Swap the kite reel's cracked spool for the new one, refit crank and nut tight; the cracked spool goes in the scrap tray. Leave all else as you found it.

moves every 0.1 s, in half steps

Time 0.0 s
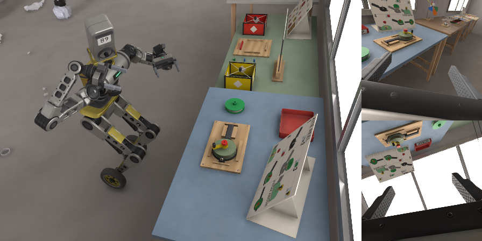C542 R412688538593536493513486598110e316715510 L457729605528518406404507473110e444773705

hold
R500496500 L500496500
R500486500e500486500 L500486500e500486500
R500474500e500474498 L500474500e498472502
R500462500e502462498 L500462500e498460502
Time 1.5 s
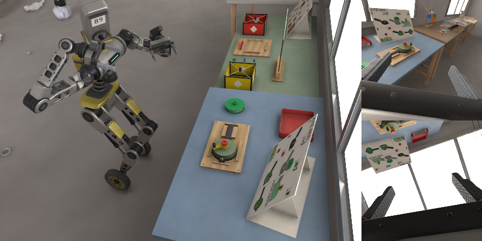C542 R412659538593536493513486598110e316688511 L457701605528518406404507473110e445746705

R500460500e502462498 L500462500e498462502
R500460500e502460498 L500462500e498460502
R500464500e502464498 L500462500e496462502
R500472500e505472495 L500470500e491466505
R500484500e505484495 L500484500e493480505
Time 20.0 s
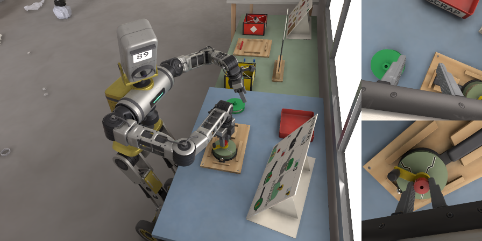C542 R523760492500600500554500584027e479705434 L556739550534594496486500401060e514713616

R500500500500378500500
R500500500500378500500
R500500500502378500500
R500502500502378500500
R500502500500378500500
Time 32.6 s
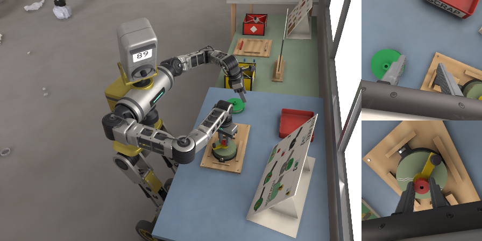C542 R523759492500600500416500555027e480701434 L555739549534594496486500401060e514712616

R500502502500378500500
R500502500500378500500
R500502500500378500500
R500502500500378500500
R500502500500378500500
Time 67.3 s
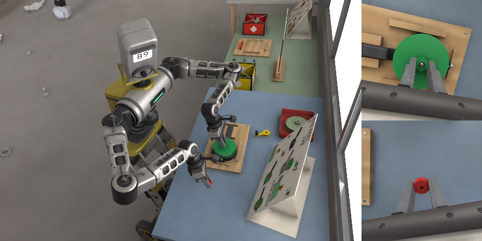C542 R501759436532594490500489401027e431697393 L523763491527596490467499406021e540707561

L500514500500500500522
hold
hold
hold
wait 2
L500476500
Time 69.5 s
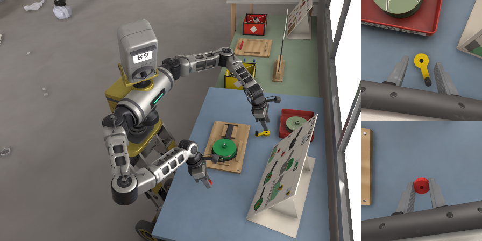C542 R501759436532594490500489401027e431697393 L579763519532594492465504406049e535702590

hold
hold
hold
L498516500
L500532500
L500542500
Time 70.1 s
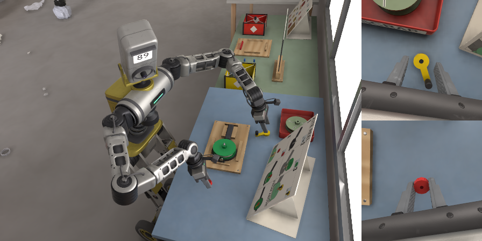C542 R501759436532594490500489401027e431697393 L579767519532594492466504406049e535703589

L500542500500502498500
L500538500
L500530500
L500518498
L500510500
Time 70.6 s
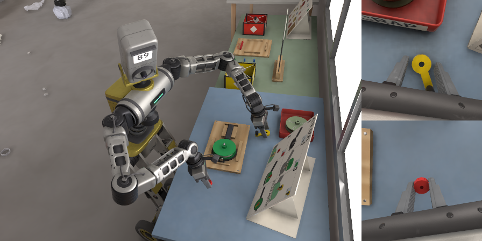C542 R501759436532594490500489401027e431697393 L579775518533594492465504407049e535707588

L500504500
hold
hold
L500500500500500500460
L500500500500500500460
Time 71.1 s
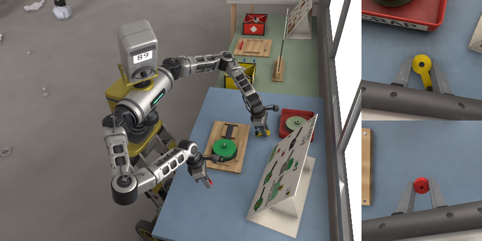C542 R501759436532594490500489401027e431697393 L579775518533594492465504407033e535707588

L500500500500500500465
hold
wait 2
L500478500
L498452500
L498424500
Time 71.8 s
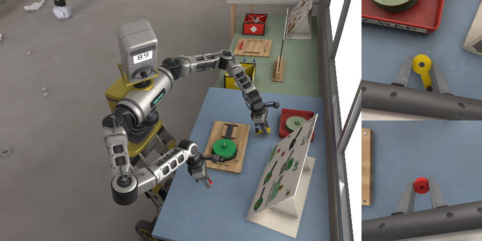C542 R501759436532594490500489401027e431697393 L579769518533594492465504407033e535705589

L491410495
L464414482
L433432468502498498500e508472487
L407458455502498496500e511482475
L391482449500498496500e513496461
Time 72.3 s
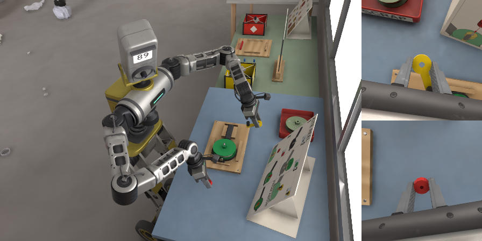C542 R501759436532594490500489401027e431697393 L563751511535593493466505406033e536699588

L385494446500498496500e516504448
L384498444500498496500e519502428
L384498444
L386498444500498498500
L393508449500498498500
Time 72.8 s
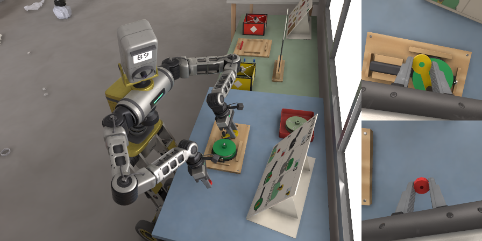C542 R501759436532594490500489401027e431697393 L533751496538592493468507406033e540700569

L405520455502498496500
L441534471
L477542489500500500500
L498530500
hold
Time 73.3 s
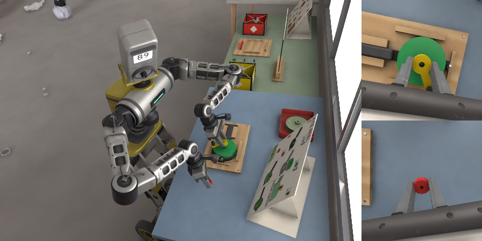C542 R501759436532594490500489401027e431697393 L522758491540592494468508406033e540705555

hold
hold
L500506500
L500512500
L500512500
L500508498
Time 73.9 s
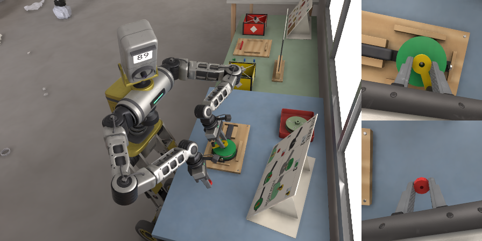C542 R501759436532594490500489401027e431697393 L522760491540592494468508406033e540706555

L502504500
L504502500
L504502500
L504502500
L504502500500498504500
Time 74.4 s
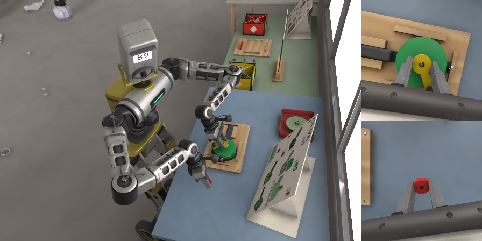C542 R501759436532594490500489401027e431697393 L523761491539592494468508406033e540707555

L504504500499498508500
L502504502497500512500
L502504502496500516500
L500504500496500516500
L498502500498500514500
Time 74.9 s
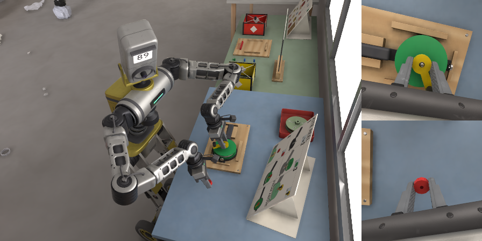C542 R501759436532594490500489401027e431697393 L523762491528596492468502405033e540708560

L496502500
L496504500
L498506500
L498506500
L500504500
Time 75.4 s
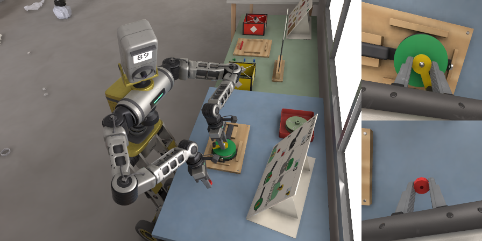C542 R501759436532594490500489401027e431697393 L523762491525596492468501405033e540708561

hold
hold
L500502500500500502515
hold
hold
hold
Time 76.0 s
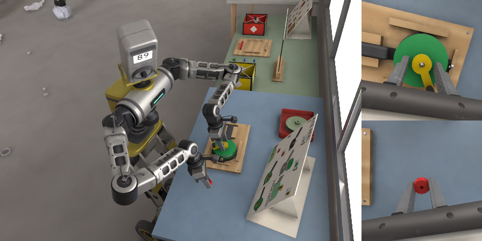C542 R501760436532594490500489401027e431697393 L523763491525597492468500405048e540708561

R500490500 L500488500
R502472502 L500464500e504476498
R509462523500494504500 L508444515500498498500e506464515
R522464557499484512500 L525432543500494498503
R536476587496476518500 L541442577500492498504
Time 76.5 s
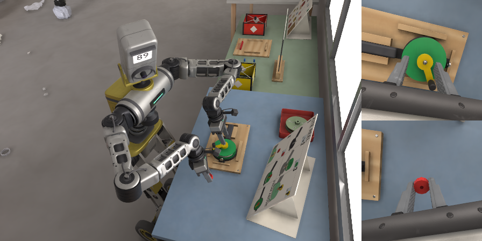C542 R503753441529595491505489401027e437694394 L525752495526596492470500405051e540702565

R542486602498472520500 L555460601498490496500
R542492608500470520500 L561476614498488496500
R542494608500470520500 L563480616500488496500
R543494610502470518500 L563480618500488496504
R543496610504470519500 L563480618500486496500
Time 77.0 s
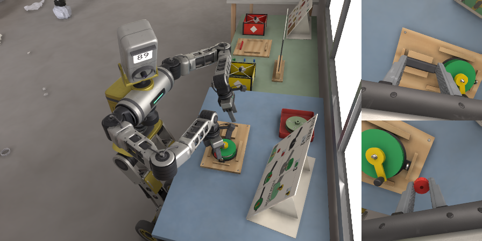C542 R514750469513599496533491406027e466692413 L541744524530595494480500402056e531697599

R542498606504470519500 L563480616500486496500
R539502599504470517500 L561480612498488496500
R529514576505478513500 L553482599498490496503
R515528540501488506500 L538486573500492496500
R507528511 L523492541
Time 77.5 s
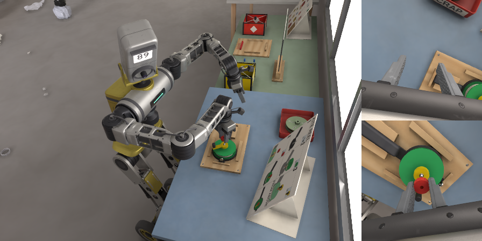C542 R522753491499600499554500416027e480695433 L555740551534594496490500401059e512694621

R502514500 L510498515
L502500502500498500500
hold
hold
R500506500502482500500 L500500500
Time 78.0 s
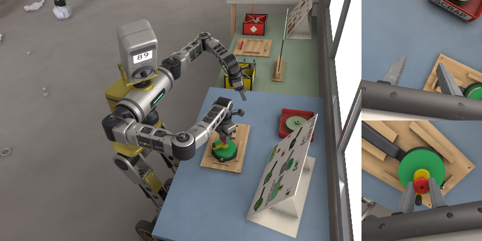C542 R522755491500600500554500416027e480696434 L556739553534594497491500400059e511694622

R500512500502466500500
R500516498500470500500
R500514498500484500500
R500514500
R500512500500508500500
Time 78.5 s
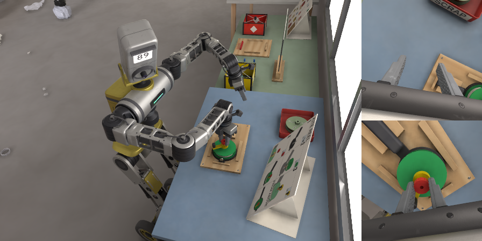C542 R523758491500600500569501428027e480698433 L556739553534594497491500400059e511694622

R500506500500550500500
R500502500500594500500
R500504500500618500500
R500504500500622500500
R500502500500622500500
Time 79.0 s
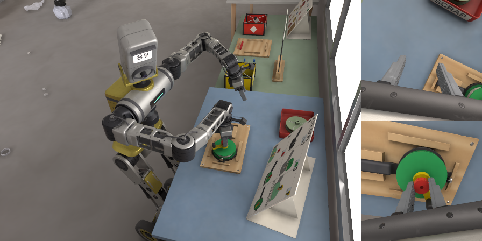C542 R523759491500600500498500400027e480698434 L556739553534594497491500400059e511694622

R500502500500624500500
R500502500500624500500
R500502500500622500500
R500504500500622500500
R500504498500622500500
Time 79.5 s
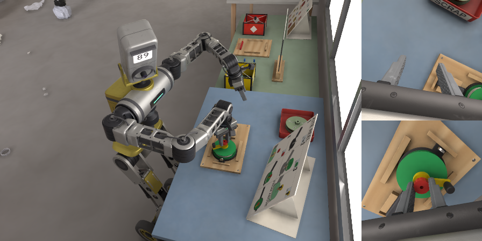C542 R523759491500600500409500459027e480699434 L556739553534594497491500400059e511694622

R500504498500622500500
R498504498500622500500
R498504500500622500500
R498502500500622500500
R498502500500622500500
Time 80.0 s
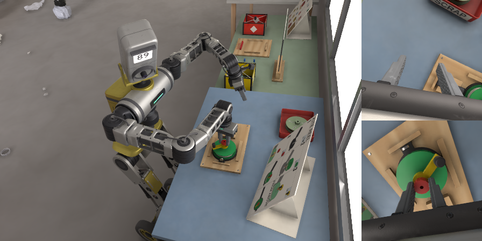C542 R523759491500600500423500564027e480700434 L556739553534594497491500400059e511694622

R498504498500620500500
R498504498500620500500
R498504500500622500500
R498504500500622502500
R498502500500622500500
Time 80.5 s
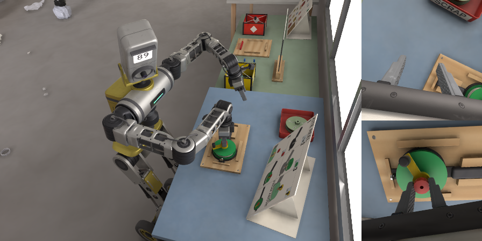C542 R523759491500600500523500597027e479702434 L556739553534594497491500400059e511694622

R498502500500622500500
R498504500502622500500
R500504500500622500500
R500504500500622500500
R500504500502622500500
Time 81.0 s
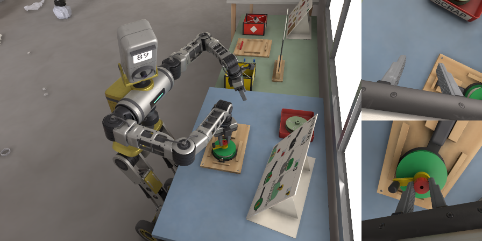C542 R523759491500600500598500522027e479704434 L556739553534594497491500400059e511694622

R500504500502614500511
R500504500500572500500
R500502500500526500500
hold
R500498500500492500500
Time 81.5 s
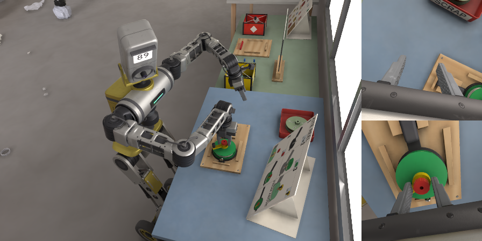C542 R523759491500600500595500468038e479705434 L556739553534594497491500400059e511694622

R500500500500450500500
R500500500500406500500
R500500500500384500500
R500498500500378500500
R500498500500378500500
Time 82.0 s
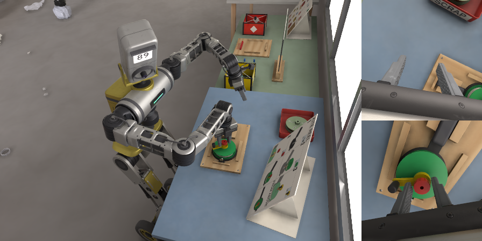C542 R523759491500600500589500545038e479703434 L556739553534594497491500400059e511694622

R500500500500378500500
R500500500500378500500
R500500500500378500500
R500500500500378500500
R500500500500378500500
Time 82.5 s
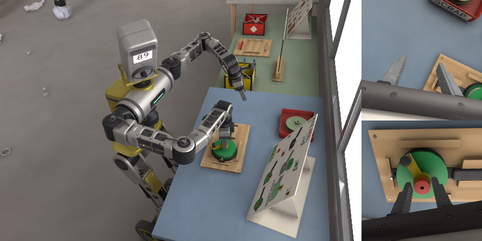C542 R523759491500600500498500600038e480701434 L556739553534594497491500400059e511694622

R500500500500380500500
R500500500500380500500
R500500500502378500500
R500498500502378500500
R500498500500378500500
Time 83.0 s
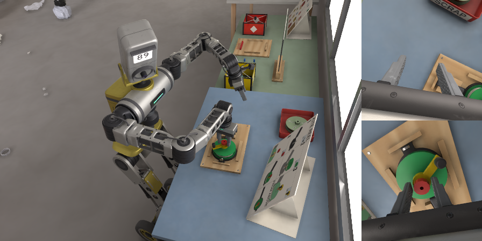C542 R522759491500600500410500543038e480700433 L556739553534594497491500400059e511694622

R500500500500378500500
R500500500500378500500
R500500500500380500500
R500500500500380500500
R500500500500378500500
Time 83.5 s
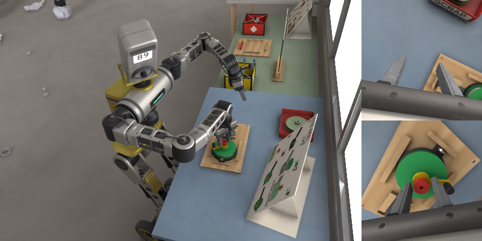C542 R522759491500600500422500438038e480698434 L556739553534594497491500400059e511694622

R500500500500378500500
R500500500500378500500
R500500500500378500500
R500498500500386500500
R500498500500428500500
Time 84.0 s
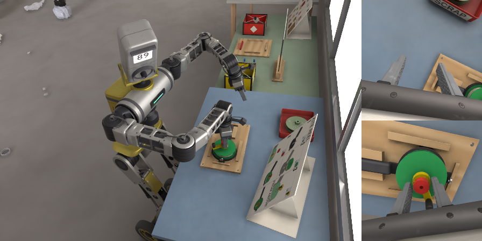C542 R522759491500600500520500402038e480698433 L556739553534594497491500400059e511694622

hold
R500500500500496500500
hold
hold
R500500500500500500463
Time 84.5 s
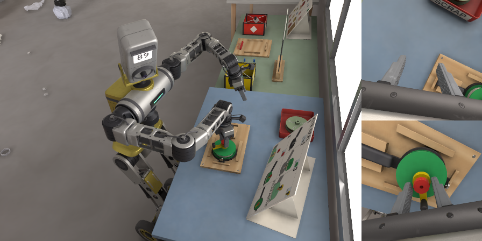C542 R522759491500600500531500405038e480697433 L556739553534594497491500400059e511694622

hold
hold
hold
R500500500500510500500
R500500500500550500500
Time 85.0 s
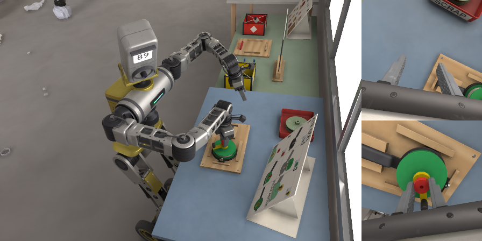C542 R522759491500600500529500404027e480697434 L556739553534594497491500400059e511694622

R500502500500594500500
R500500500500616500500
R500500500500622500500
R500500498500622500500
R500500498500622500500
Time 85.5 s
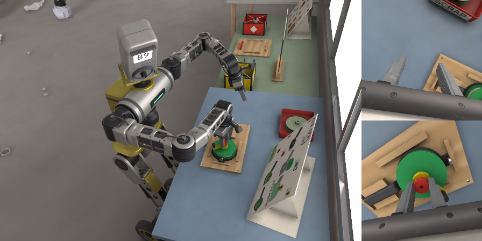C542 R522759492500600500444500417027e480698434 L556739553534594497491500400059e511694622

R500502498500622500500
R500502498500622500500
R500502498500622500500
R500502498500622500500
R500502498500622500500
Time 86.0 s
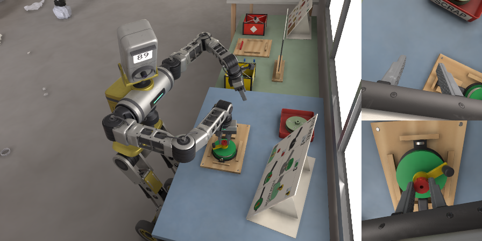C542 R523759492500600500401500513027e480699434 L556739553534594497491500400059e511694622

R498500498500622500500
R498500498500622500500
R500502498500622500500
R500502498500622500500
R498502498500622500500
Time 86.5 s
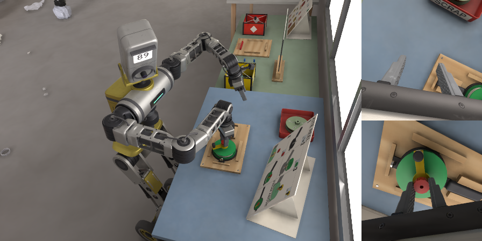C542 R523759491500600500479500598027e480700434 L556739553534594497491500400059e511694622

R498500500500620500500
R498502500500620500500
R498502500500622500500
R498502500500622502500
R500502500500622500500
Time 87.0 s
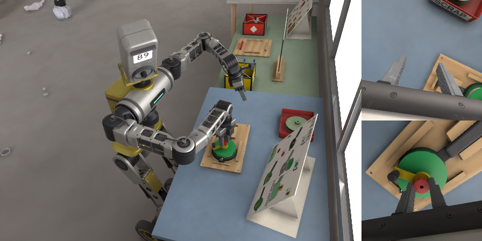C542 R523759491500600500578500562027e479702434 L556739553534594497491500400059e511694622

R500502500500622500500
R500502500500622500500
R500502500500614500510
R500502500500572500500
hold
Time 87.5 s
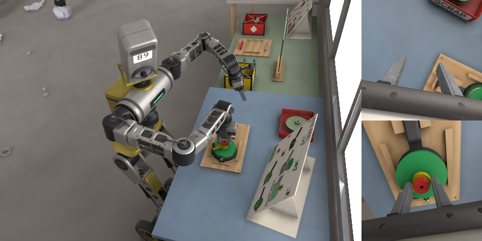C542 R523759491500600500595500470037e479703434 L556739553534594497491500400059e511694622

R500498502500504500500
R500498502500492500500
R500500500500450500500
R500500500500406500500
R500500500500384500500
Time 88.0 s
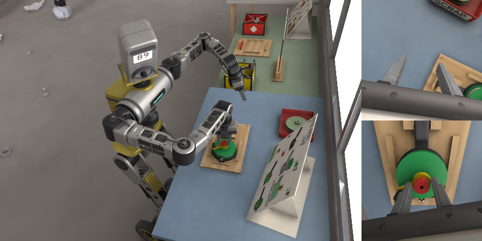C542 R523759491500600500600500503037e479703434 L556739553534594497491500400059e511694622

R500500500500378500500
R500500500500378500500
R500500500500378500500
R500500500500378500500
R500500500500378500500
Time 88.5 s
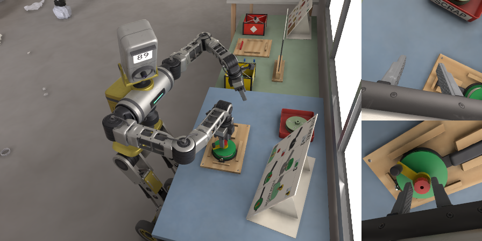C542 R522759491500600500542500591037e480701434 L556739553534594497491500400059e511694622

R500500500500378500500
R500500500500378500500
R500500500500378500500
R500500500500380500500
R500500500502380500500
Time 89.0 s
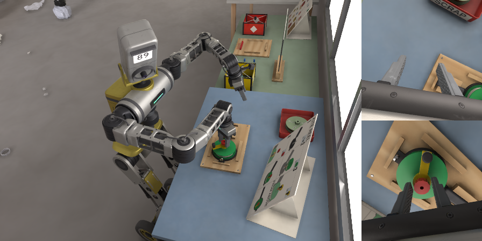C542 R522759491500600500437500578037e480699434 L556739553534594497491500400059e511694622

R500500500500378500500
R500500500500378500500
R500500500500378500500
R500500500500378500500
R500500500500378500500
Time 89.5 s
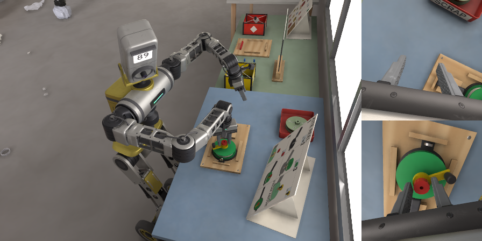C542 R522759491500600500403500477037e480698433 L556739553534594497491500400059e511694622

R500500500500378500500
R502500500500380500500
R502500500500380500500
R500500500500378500500
R500500500500378500500
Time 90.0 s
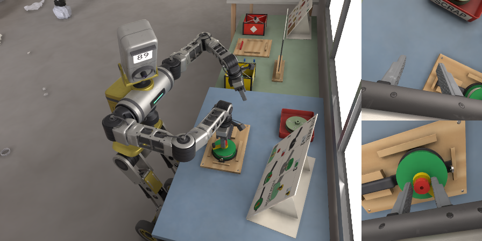C542 R523759491500600500477500403037e480698434 L556739553534594497491500400059e511694622

R500498500500386500463
R500500500500428500500
hold
R500500498500496500500
R500500498500508500500
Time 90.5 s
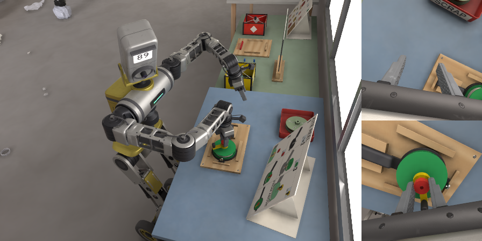C542 R523759491500600500531500405027e480697434 L556739553534594497491500400059e511694622

R500500498500550500500
R500500500500594500500
R500500500500616500500
R500500500500622500500
R500500500500622500500
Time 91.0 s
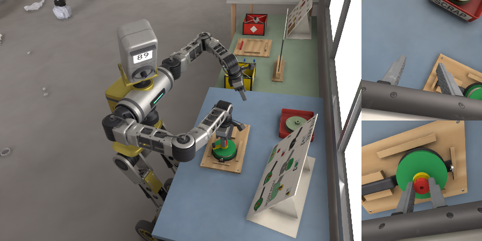C542 R523759491500600500465500406027e480698434 L556739553534594497491500400059e511694622

R500500500500622500500
R500500500500622500500
R500500500500622500500
R500500500500622500500
R500500500500622500500
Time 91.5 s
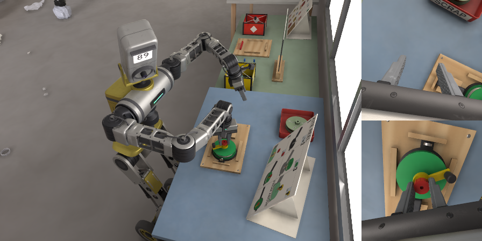C542 R523759491500600500400500502027e480698434 L556739553534594497491500400059e511694622

R500500500500622500500
R500500500500622500500
R500500500500620500500
R500500500500620500500
R500500500500622500500
